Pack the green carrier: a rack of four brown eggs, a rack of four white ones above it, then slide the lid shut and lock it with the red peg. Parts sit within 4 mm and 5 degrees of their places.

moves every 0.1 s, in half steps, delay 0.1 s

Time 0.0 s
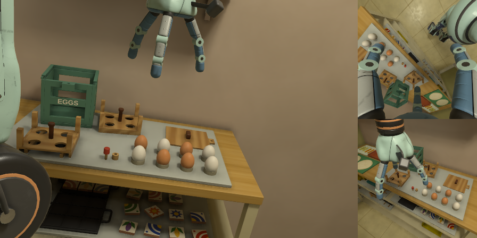C520 R499525405500600500408500460142t500418647i571541647m429541647e447460336

hold
R500506500
R500522500e498520501
R500538500e498540501
R502548496e498550501
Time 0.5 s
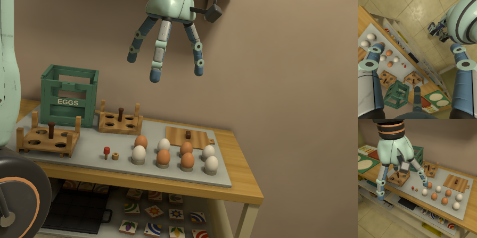C520 R499530406500600500408500460142t500418647i571541647m429541647e447464336

R502544496e498544501
R498542501e498542501
R498536504e498540501
R500524503e498540501
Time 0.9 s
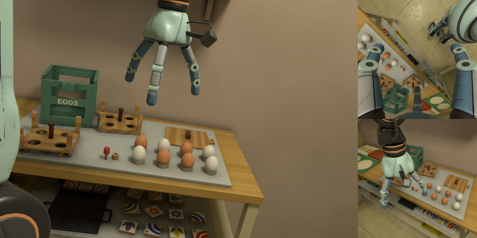C520 R499539405500600500408500460142t500418647i571541647m429541647e446471336

R500512500
hold
hold
hold
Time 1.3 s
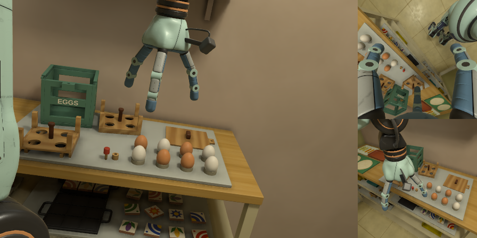C520 R499541405500600500408500460142t500418647i571541647m429541647e446476336

hold
B502500498
R500500500 B511499489
B526497473
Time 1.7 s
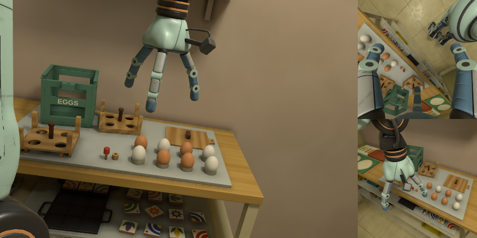C520 R500541405500600501408500461142t500418647i571541647m429541647e445476338

B539496459
B544495454
B538496460
B525498474
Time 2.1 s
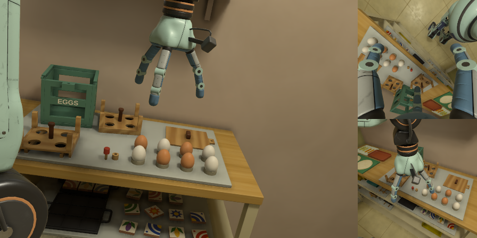C520 R503541416500600500404500472142t500418647i571541647m429541647e442476351

hold
hold
B499500500
B501499498
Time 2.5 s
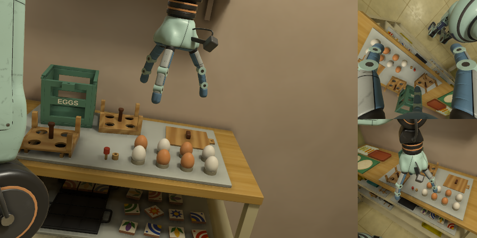C520 R504541417500600500403500475142t500418647i571541647m429541647e441476358

B503499497
B505500495
B506500494
B506500494
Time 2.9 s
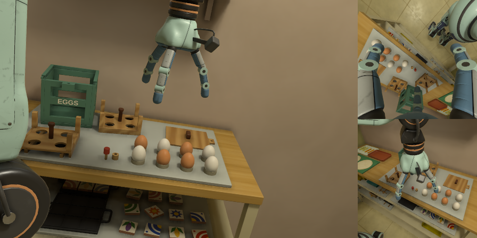C520 R505541418500600500403500476142t500418647i571541647m429541647e441476359

B507499493
B508499492
B508499492
B509500491
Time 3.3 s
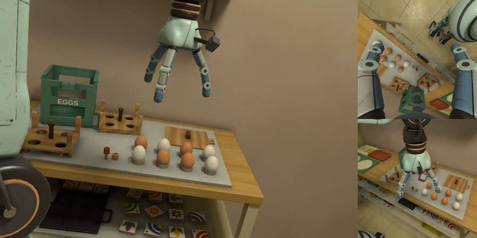C520 R506541421500600500402500479142t500418647i571541647m429541647e440476363

B509500490
B510499490
B510499490
B510499489
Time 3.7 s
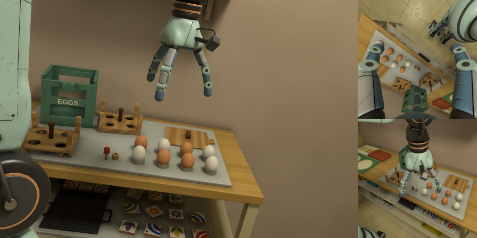C520 R507541423500600500402500482142t500418647i571541647m429541647e440476367

B510499489
B511499489
B511499489
B510499489
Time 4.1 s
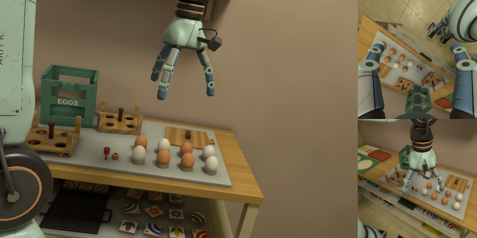C520 R509541425500600500401500485142t500418647i571541647m429541647e440476372

B510499489
B510499489
B510499489
B510499490
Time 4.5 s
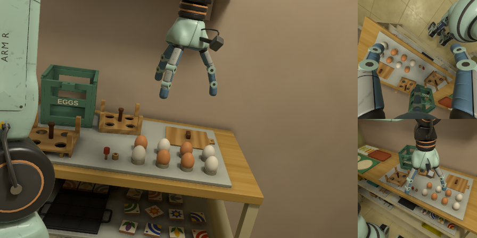C520 R510541427500600500401500488142t500418647i571541647m429541647e440476375

B509500491
B509500491
B508499491
B508499492
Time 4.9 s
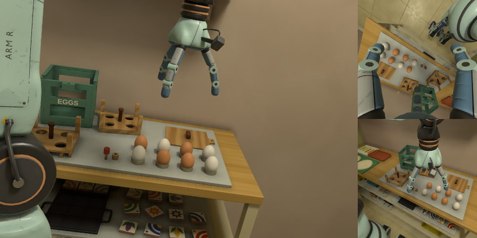C520 R511541430500600500400500491142t500418647i571541647m429541647e440476381

B507499493
B506500494
B505500494
B504500495
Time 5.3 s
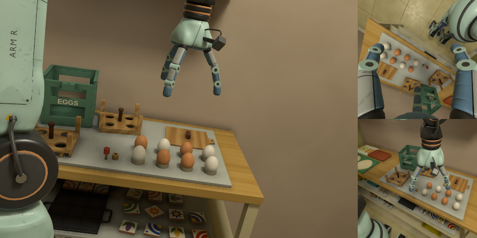C520 R513541431500600500400500493142t500418647i571541647m429541647e440476383

B504499496
hold
B502500498
hold
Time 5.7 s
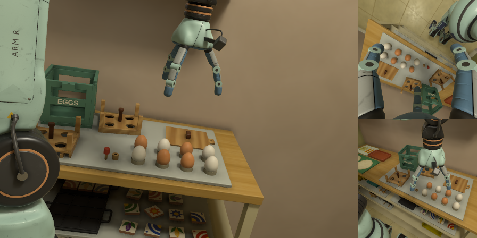C520 R513541432500600500400500494142t500418647i571541647m429541647e440476385

hold
hold
hold
hold
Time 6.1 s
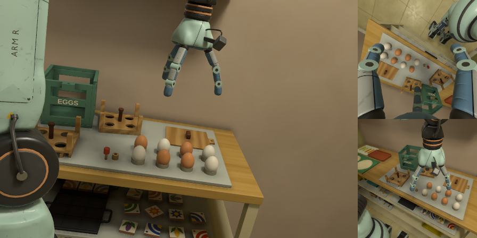C520 R513541432500600500400500494142t500418647i571541647m429541647e440476385

hold
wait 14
R487508506t500502500i498499500m502499500
R468518515t500512500i490494500m510494500
R446530526i490494500m510494500
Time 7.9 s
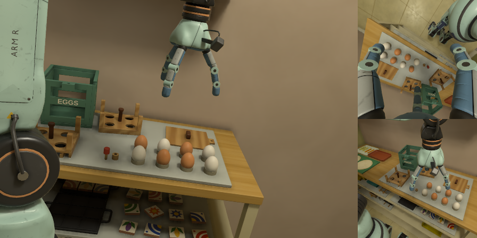C520 R511542433500600500400500494142t500420647i569540647m431540647e439476384

R429538534t500510499i491495499m509495499
R419544538t500507499i491495499m509495499
R415546539t500506500i490495500m510495500
R413548540501502502500t500506500i489494500m511494500
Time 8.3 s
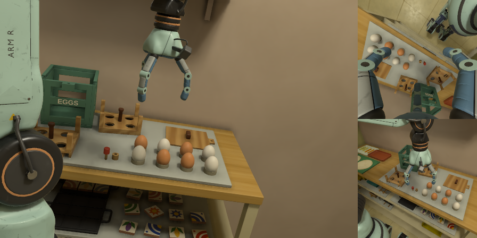C520 R493552441501600500400501494111t500434646i555532646m445532646e435476377

R413548540t500506500i489494500m511494500
R416546540t500507500i490494500m510494500
R416546540t500508500i490494500m510494500
R413548543t500508500i490494500m510494500
